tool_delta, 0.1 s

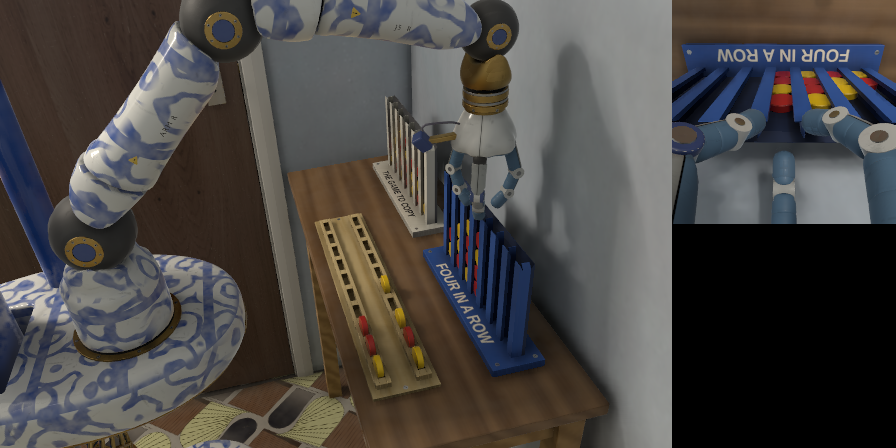R 173 468 751, 1 100 0, 31 0 95, 32, tips 0 -24 147, 20 12 147, -21 12 147. Base. Camera 1425, -5 54 84, 100 9 0

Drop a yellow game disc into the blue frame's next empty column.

R500500500500500500502t500499500i501501500m500500500 B500500500
